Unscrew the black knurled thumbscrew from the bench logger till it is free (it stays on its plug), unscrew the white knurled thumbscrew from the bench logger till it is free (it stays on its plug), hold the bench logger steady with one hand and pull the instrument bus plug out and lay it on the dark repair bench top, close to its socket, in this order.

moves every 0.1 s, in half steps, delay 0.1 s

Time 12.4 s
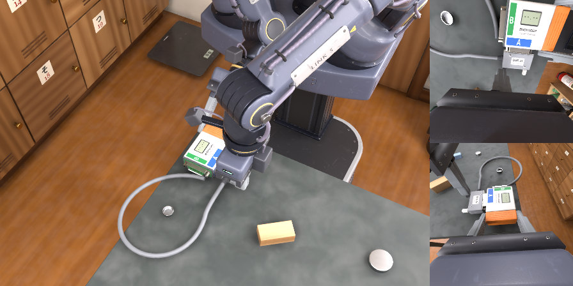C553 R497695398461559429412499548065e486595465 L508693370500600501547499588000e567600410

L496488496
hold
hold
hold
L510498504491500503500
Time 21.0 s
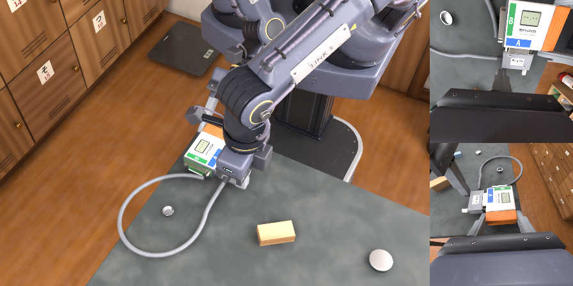C553 R497695398461559430412498548065e486595465 L508693371500600500547500588000e567600410

L508488520
L517494537
L514506528
L506512509
L496510493
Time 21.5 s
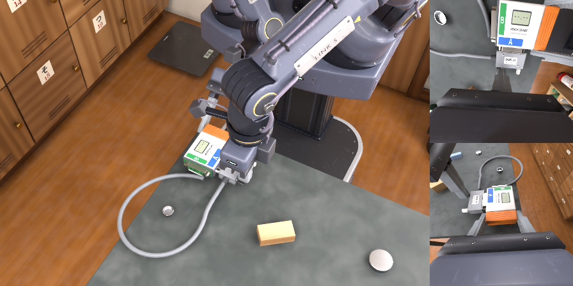C553 R497695398462559429412500548065e485595465 L510693374500600500547501588000e569597412

L490506484
L488506479
L489504477
L493498484
L499490496
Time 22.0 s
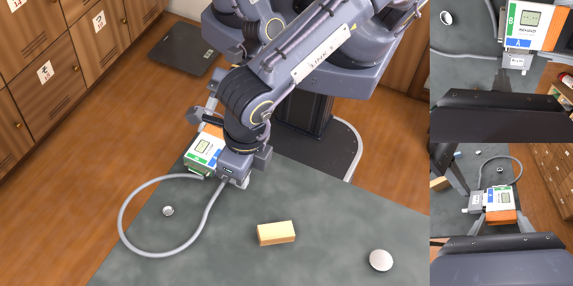C553 R497695398461559430412499548065e486595465 L508693371500600500547500588000e567600410

L508490520e514490506
L515494536
L514504528
L504510510
L496510493
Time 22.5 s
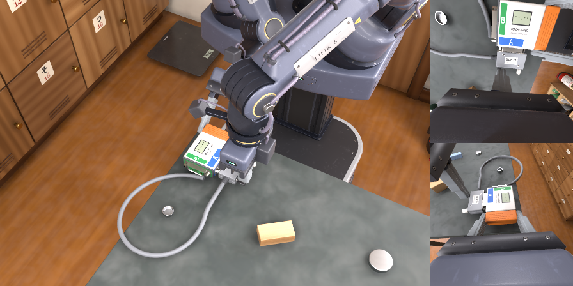C553 R497695398461559429412500548065e485595465 L510692374500600500547501588000e569598412

L492506483
L489506477
L489504477
L493498487
L499490499
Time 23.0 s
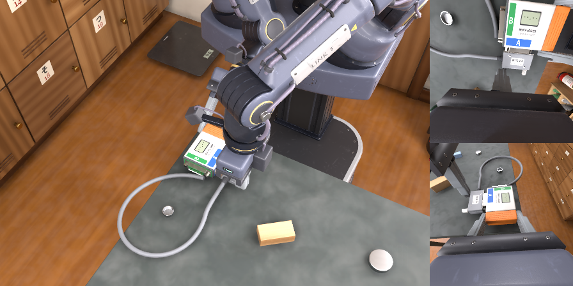C553 R497695398461559430412499548065e486595465 L508693371500600500547500588000e567600410

L508490520
L517494534
L515504527
L504510510
L496512493
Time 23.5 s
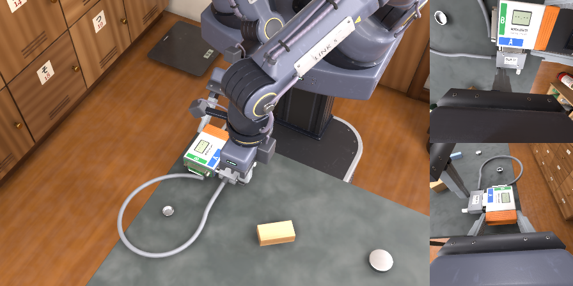C553 R497695398461559429412500548065e485595465 L510692374500600500547501588000e569597412

L490506484
L489504480
L489502480500500500520
L494496489
L501490499
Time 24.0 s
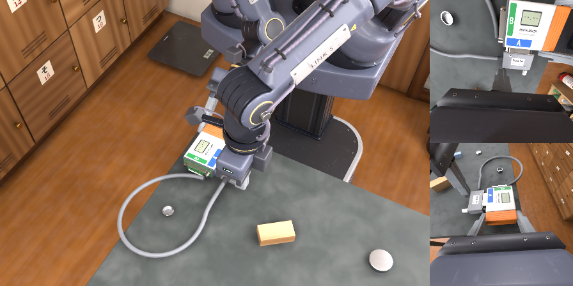C553 R497695398461559429412499548065e485595465 L508693370499600500547500588000e567600410

L508488514
L510494519
L507504516
L503512506
L500512503
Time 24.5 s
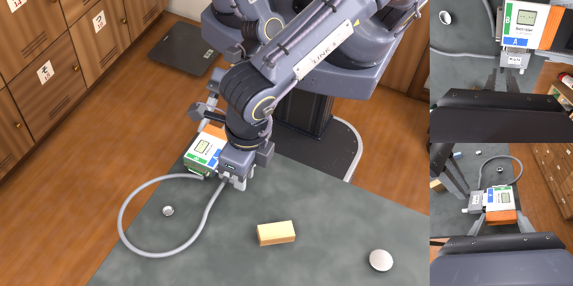C553 R497695398461559429412500548065e485595465 L509692372499600500547501588020e568598411

L500510500
hold
hold
L500498503
L500498503500500500480
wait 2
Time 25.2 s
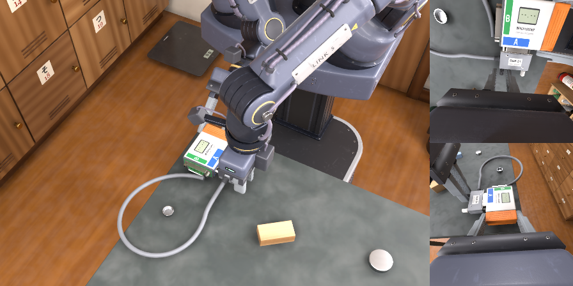C553 R497695398461559429412500548065e485595465 L509695372500600500547500588020e568599411

hold
hold
hold
L501498501
L504498499
L507498499
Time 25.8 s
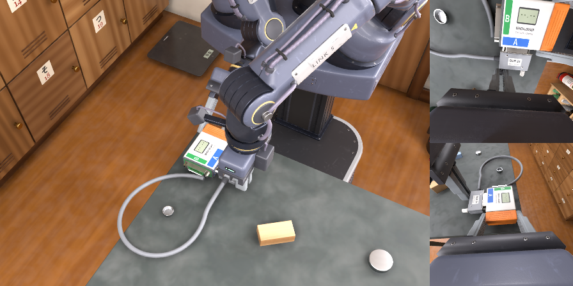C553 R497695398461559429412500548065e485595465 L509695372500600500547500588008e567599411

L507498499
L506498497499500499513
hold
hold
hold
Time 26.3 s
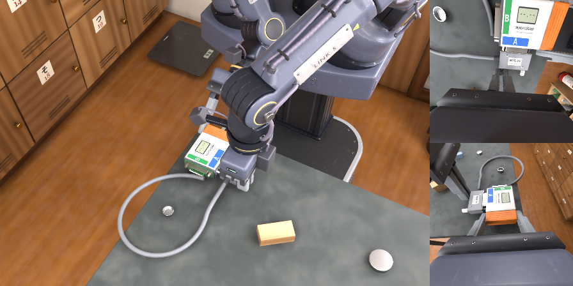C553 R498695397462559429412500547065e485595465 L510695372500600500547500588008e568599411

hold
hold
L501494501
L504482501
L506474500
L507474499
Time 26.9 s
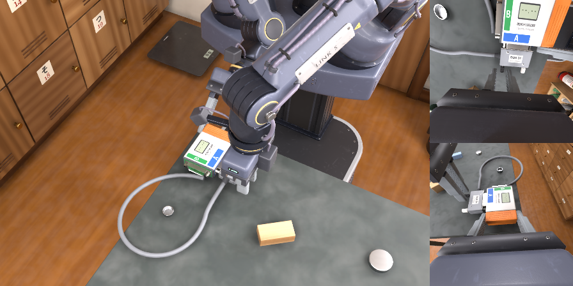C553 R497695398462559429412500548065e485595465 L511694371500600500547500588021e568598411

L507482499
hold
L501496501
hold
hold
L498500510500500500480
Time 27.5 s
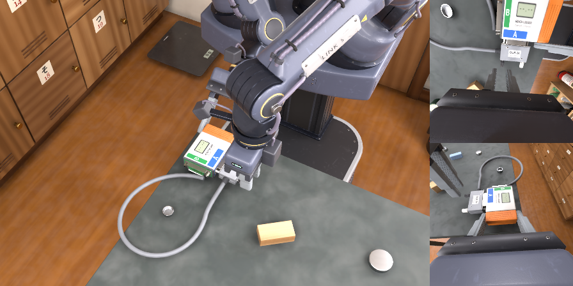C553 R497695398462559429412500548065e485595465 L512690371500600500547500588021e570597412

L497504517e504502496
L496506518e501504496
L496508513e497504497
L494506511e493502498
L494508508e493504498
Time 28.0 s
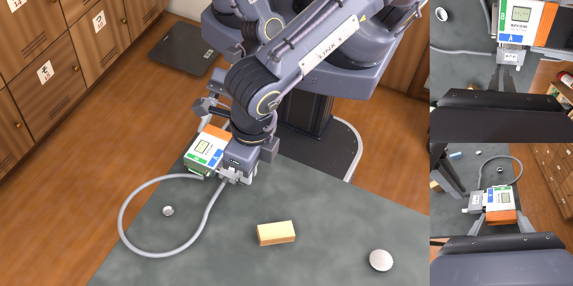C553 R497695398462559429412500548065e485595465 L511691374500600500547500588002e570597412

L497510506e493506496
L499514501e493508493
L496510493501500501500e492510491
L492504486e489514489
L489504480500500500500
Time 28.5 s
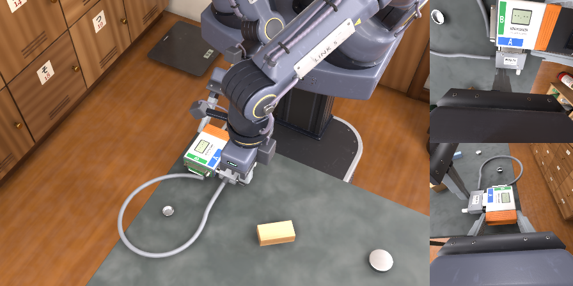C553 R497695398461559429412499548065e485595465 L510693374500600500547500588000e569598411

L489502480500500500520
L494494489
L501488501
L507486513
L510494519
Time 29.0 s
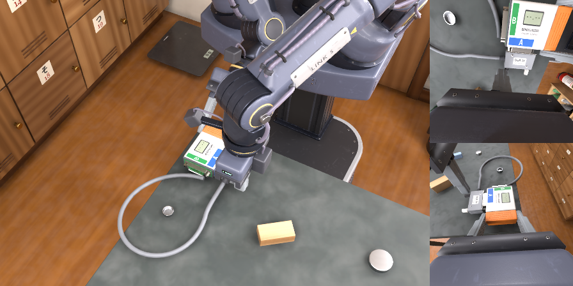C553 R497695398462559429412500548065e485595465 L508693370499600501547500588000e567600410

L507506513
L503512506
L500512503
L500508503
hold
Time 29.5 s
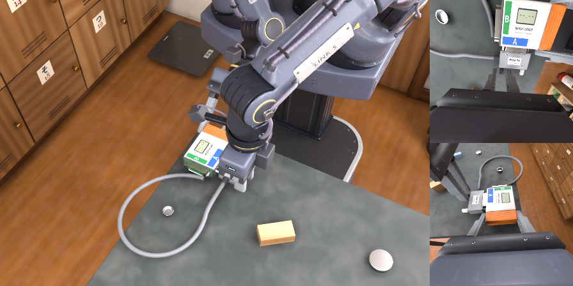C553 R497695398462559429412500548065e485595465 L509693372499600500547500588020e568599410

hold
L501498501499500499480
hold
L500500503500500500500
hold
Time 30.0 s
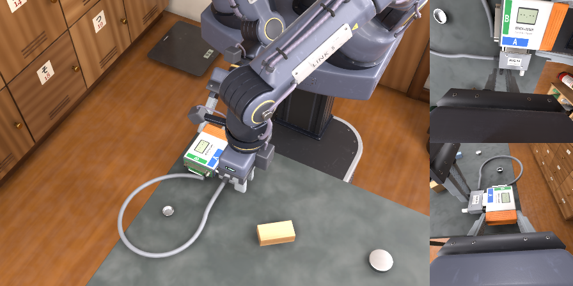C553 R497695398462559429412500548065e485595465 L510694372500600500547500588012e568599410

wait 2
L501498501
L503498500
L506498497
L509498497
L509498497500500500512
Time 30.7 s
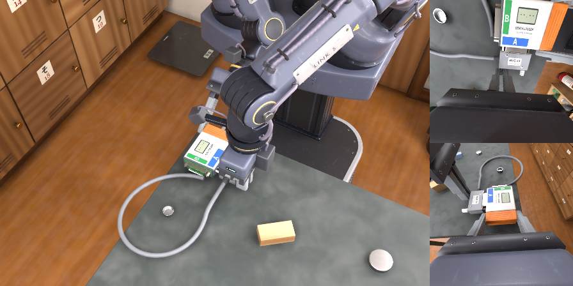C553 R497695398462559429412500547065e485595465 L510694372500600500547500588008e568599410

hold
L504500499499500499500
hold
L501498501
hold
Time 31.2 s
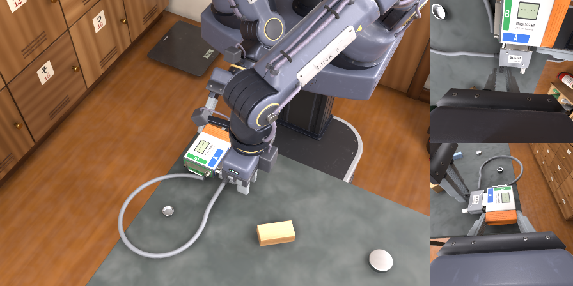C553 R497695398462559429412500547065e485595465 L511695372500600500547500588020e569599410

L500496503
L503488500
L506478500
L507472499
L506476500
L503486500
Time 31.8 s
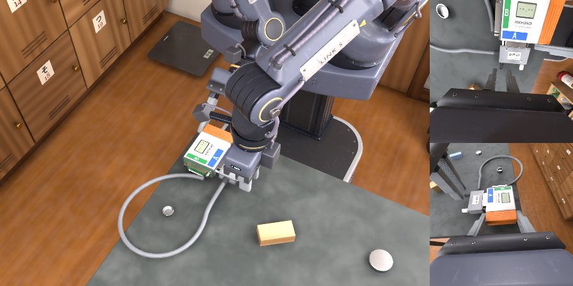C553 R497695398462559429412500548065e485595465 L512692371500600500547500588020e570598411

L501494501
hold
hold
L507498513500500500480
L514500523
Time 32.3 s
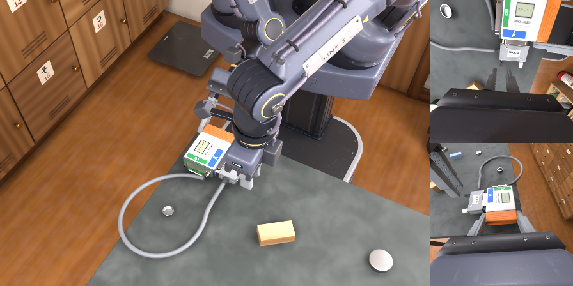C553 R497695398462559429412500548065e485595465 L512689371500600500547500588020e571597412

L521500536
L524502541
L525502543
L524506538
L517514526
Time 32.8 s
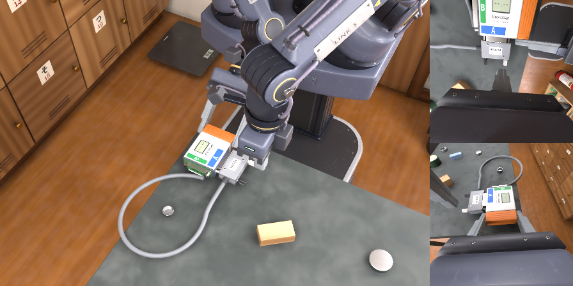C553 R497695398462559429412500548065e485595465 L518690380500600500547500588000e575593416

L507520513
L501522504
L500516503
L500508503
hold
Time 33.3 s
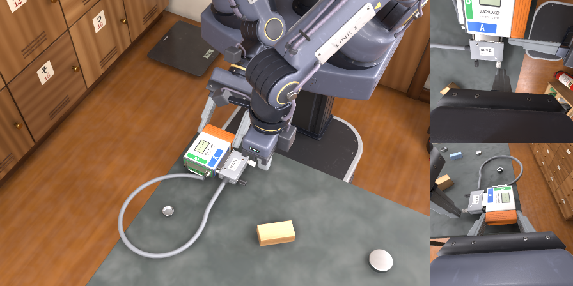C553 R497695398462559429412500548065e485595465 L519695383500600500547500588000e576593416

hold
R504498499 L491500506500502500500
R509498494 L484500510499504501500
R516498490 L480500514500508503500
R520498486 L476498518504510504500e497508489
R521498485 L477496520517508497500
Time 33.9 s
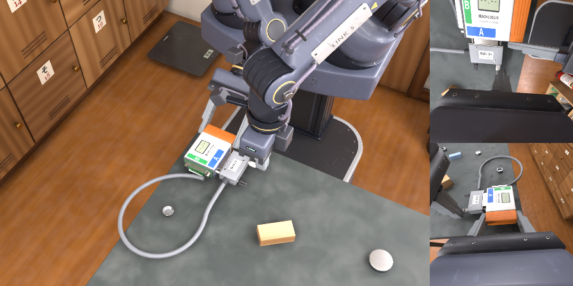C553 R498695398460559430413499549065e486595464 L518695383500600499549501587000e575593416

L477494522528504492500
R521498485 L478494524537504489500
L478494524538504488500
L478494524538502488500
L478494524540502489500
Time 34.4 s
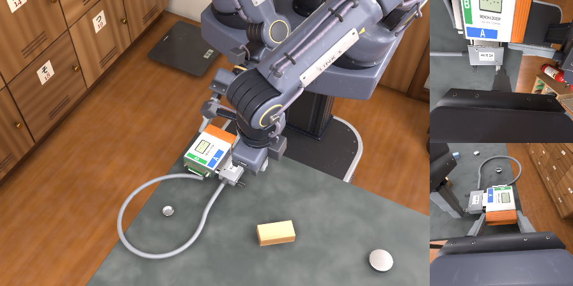C553 R498695397458559431414498551065e487595464 L518695383512597519549477584000e569600409

L478494524540502489500
L478492524540502489500
L478492524540502489500
L481492524537500489500
R517498489 L484494521528500492500
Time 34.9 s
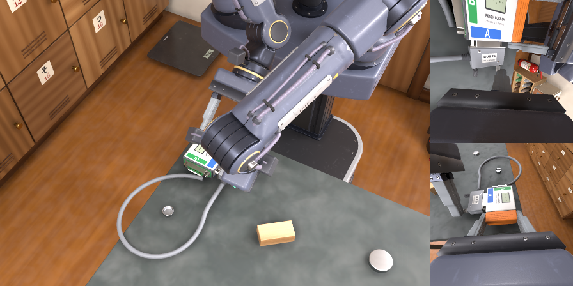C553 R498695397458559431414498551065e487595464 L518694383527584546542446573000e559614400

R511498494 L491494517518498496500
R506498500 L501496510510496499500
R501498504 L508496503503494500500
R499498504 L508484500487496507500
L506472500473498515500
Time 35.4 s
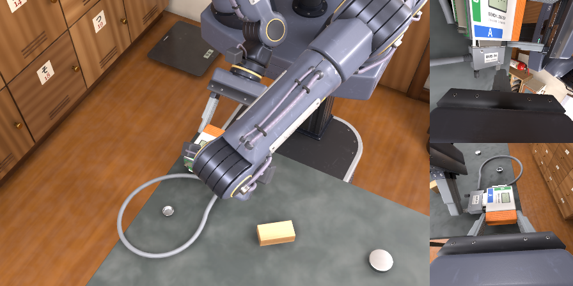C553 R498695398461559430412500548065e486595465 L519693383531576557536435567000e556621398

L497478506467500518500e543432530
L494494506464500518500
L491504506464500518500
L491504506466500519500
L491504506466500519500
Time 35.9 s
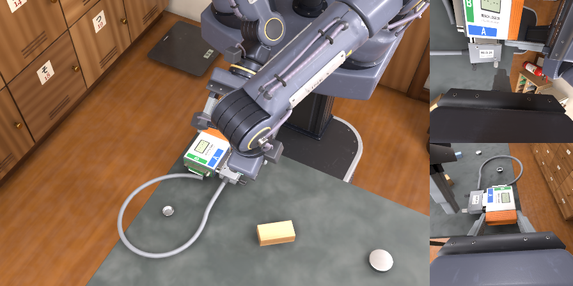C553 R497695398462559429412500548065e485595465 L518691384519592533543462582000e566604406

L491502506463500519500
L491502506463500519500
L491502506467500518500
L496508504480500511500
L497512500491500503500
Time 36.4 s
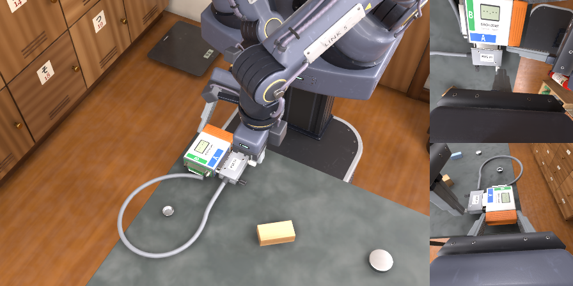C553 R497695398462559429412500548065e485595465 L516692385502600503547496588000e574593416

L494510491
L490508484
L488506479
L489504477
L492498486
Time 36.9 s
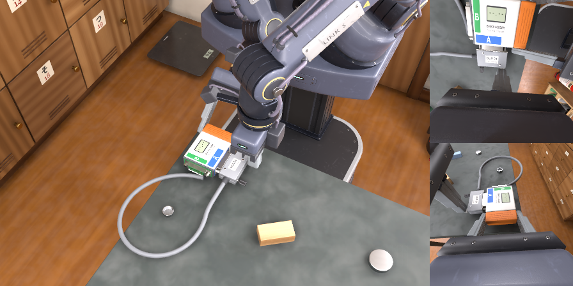C553 R497695398461559430412498548065e486595465 L514693382500600499547500588000e572594415

L499492499
L510488521
L518494536
L514506528
L504512510
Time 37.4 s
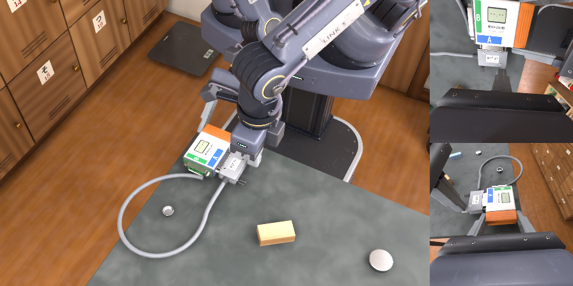C553 R497695398461559429412500548065e485595465 L515692383500600499547500588000e573592417

L496510493e496512484
L490508484
L489506477
L489504477
L493498484
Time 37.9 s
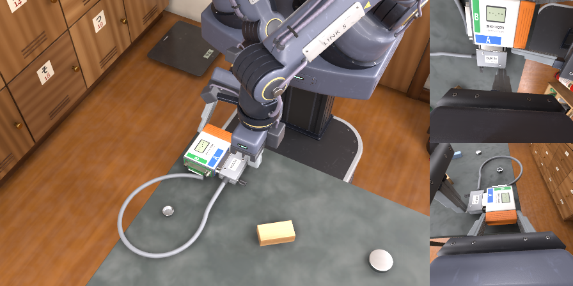C553 R497695398461559430412498548065e486595465 L514693382500600500547500588000e573594415

L497492497
L508490517
L517494534
L514504528
L504512510
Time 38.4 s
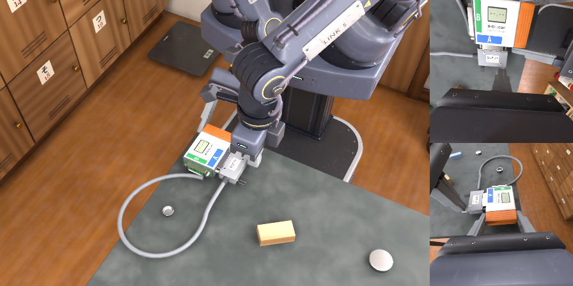C553 R497695398461559429412500548065e485595465 L515692383500600500547500588000e574593416

L496510493
L492508483
L489506477
L488504476
L489498480
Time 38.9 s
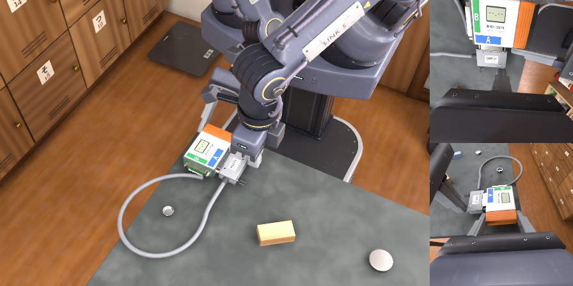C553 R497695398461559430412498548065e486595465 L514693382500600500547500588000e573594415

L493490487
L497488494
L500492500
hold
hold
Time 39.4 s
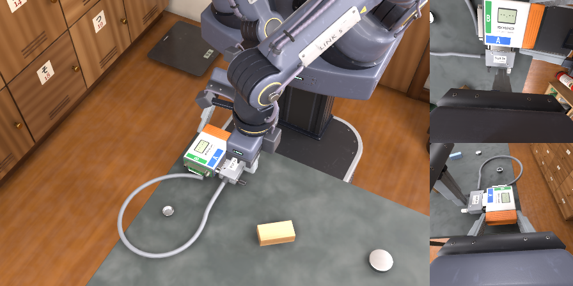C553 R497695398461559429412500548065e485595465 L513692379500600500547500588000e571595414

L512498524
L521498544
L517506537501500501500
L506512511
L496512493
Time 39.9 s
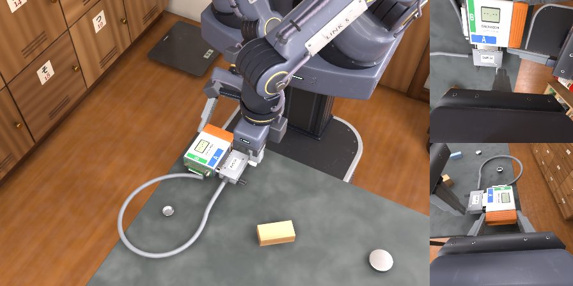C553 R497695398461559429412500548065e485595465 L516693385500600500547500588000e574592417

L492506486
L489506477
L489504477
L493496484
L499490499
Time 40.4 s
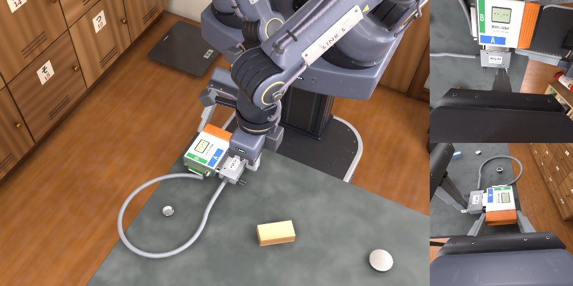C553 R497695398461559430412499548065e485595465 L514693381500600501547499588000e572594415

L508488520
L515494536
L512506527
L504512510
L496510493
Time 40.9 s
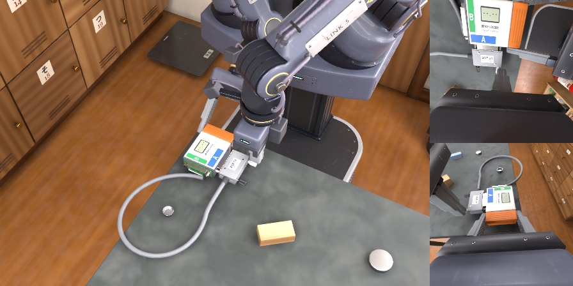C553 R497695398462559429412500548065e485595465 L516692385500600500547500588000e574592417

L493506484
L489506477e492516483
L489504477e492516483
L493496484e494510491
L499490499e501500501
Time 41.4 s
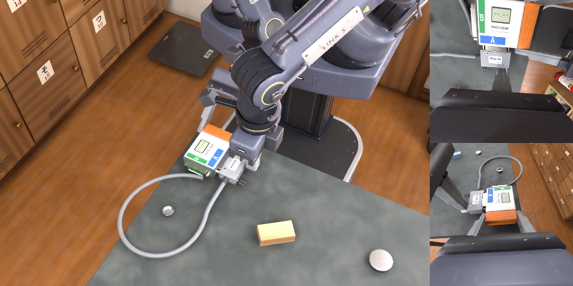C553 R497695398461559430412499548065e485595465 L514693381500600501547500588000e572595414

L508488520
L515494536
L512506527
L504512510
L496510493
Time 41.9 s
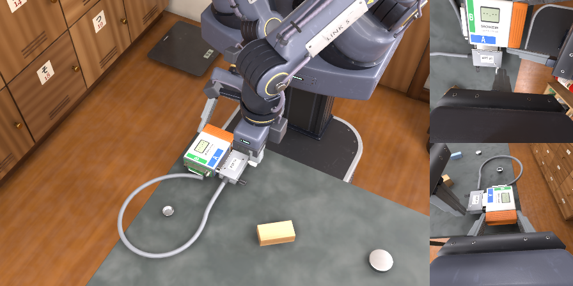C553 R497695398461559429412500548065e485595465 L516693385500600500547500588000e574593417

L492506483
L489506477
L489504477
L493496484
L500490497
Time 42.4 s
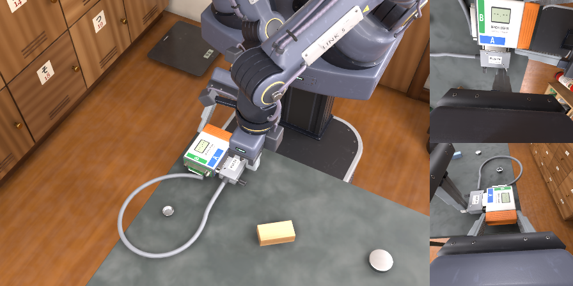C553 R497695398461559430412499548065e485595465 L514693381500600501547499588000e572595415

L508488520
L515494536
L512504527
L506512509
L496512493
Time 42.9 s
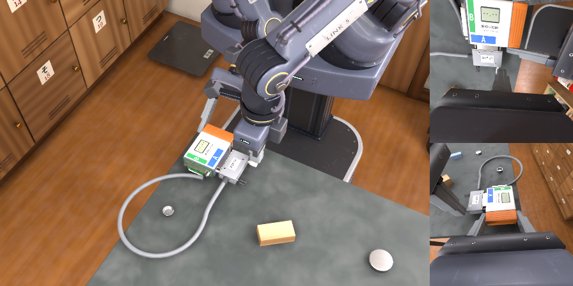C553 R497695398461559429412500548065e485595465 L516693385500600500547500588000e574592417

L492506486
L489504480
L490502479500500500520
L496494487
L503488500
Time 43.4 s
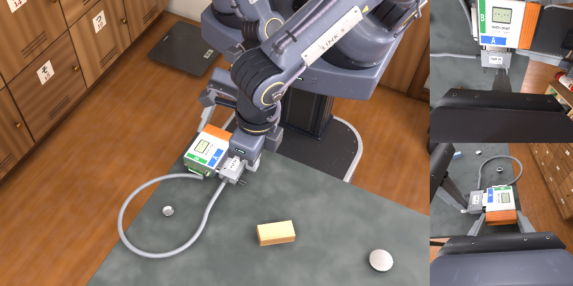C553 R497695398461559429412499548065e485595465 L513693380500600500547500588000e572595415

L507486513
L508494520
L505504514
L503512506
L501514501
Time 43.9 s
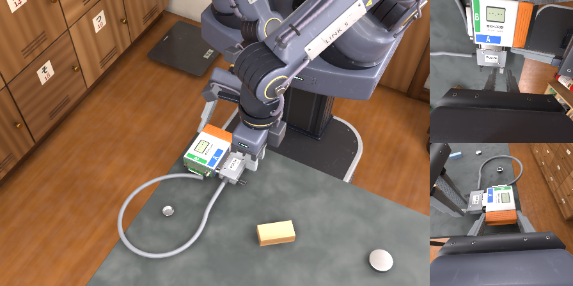C553 R497695398461559429412500548065e485595465 L515692383500600500547500588020e574593416

L500510503
hold
hold
L501498501500500500480
hold
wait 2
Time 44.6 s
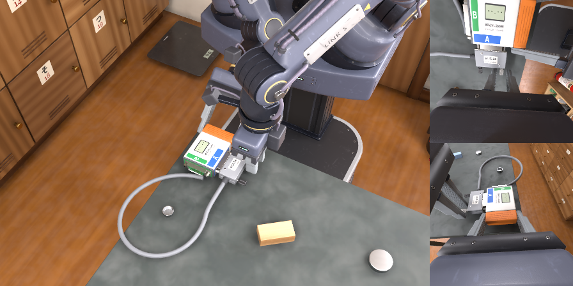C553 R497695398461559429412500548065e485595465 L515694383500600500547500588020e573594416

hold
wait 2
L501498501
L504498499
L507500499
L507500499499500499512
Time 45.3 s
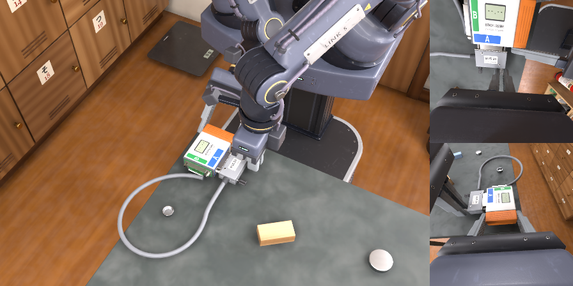C553 R497695398462559429412500548065e485595465 L515694383500600500547500588008e573594415

hold
hold
hold
hold
hold
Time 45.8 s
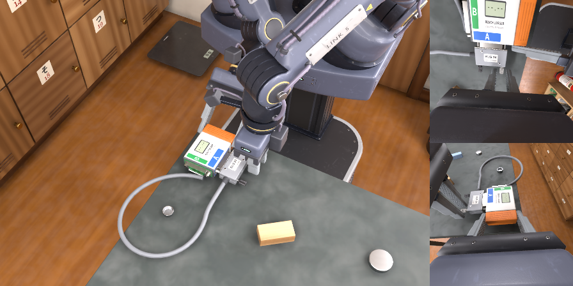C553 R497695398462559429412500547065e485595465 L516695382500600500547500588020e573594415

L501496501
L503486500
L504476499
L507474499
L507478499
L504486499e511500497
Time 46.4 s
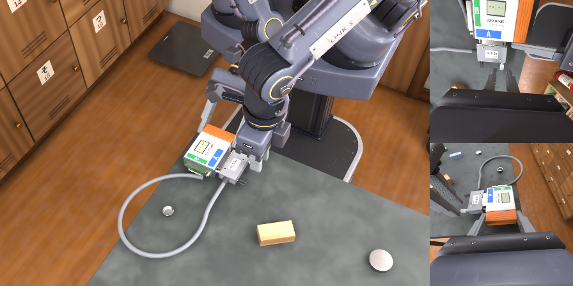C553 R497695398462559429412500547065e485595465 L517691382500600500547500588020e575592417

hold
L501498501
hold
L500498503500500500540
L496494501500500500540
L492488500500500500540
